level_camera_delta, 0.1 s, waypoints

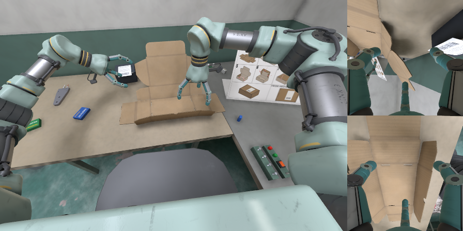R 101 382 421, 4 100 -5, -35 -3 -93, 133, tips 0 -75 146, 64 37 147, -64 37 146. L -249 351 539, 68 65 34, -70 43 57, 117, tips 0 67 147, 57 -33 147, -57 -33 146. Base. Head -6 52. Camera 482, 0 79 61, 100 0 0

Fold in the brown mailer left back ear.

R479500485500522500499t500500500i500500500m500500500 L483504494493505519501t500500500i501500500m499500500 B500499500 E499500
